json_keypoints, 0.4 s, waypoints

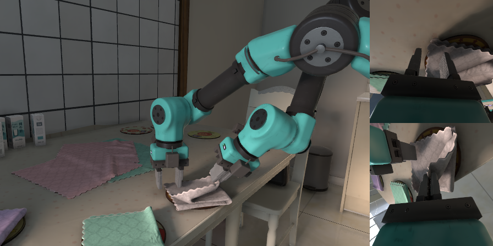R 673 133 70, 63 -9 -77, -64 -62 -45, 4. L 804 144 30, -1 0 -100, -79 -61 0, 42. Camera 496 779 340, 38 -90 -20, -92 -39 3
{"right": {"points": [597.5, 144.3, 161.8, 681.0, 140.3, 74.9, 665.9, 125.7, 64.2]}, "left": {"points": [804.4, 144.1, 150.0, 779.3, 125.2, 30.1, 828.3, 163.3, 29.9]}}

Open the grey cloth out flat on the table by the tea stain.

{"right": {"points": [597.4, 144.1, 161.7, 680.2, 139.4, 74.3, 666.9, 126.6, 64.9]}, "left": {"points": [804.2, 144.0, 143.4, 779.2, 125.0, 23.5, 828.2, 163.1, 23.3]}}
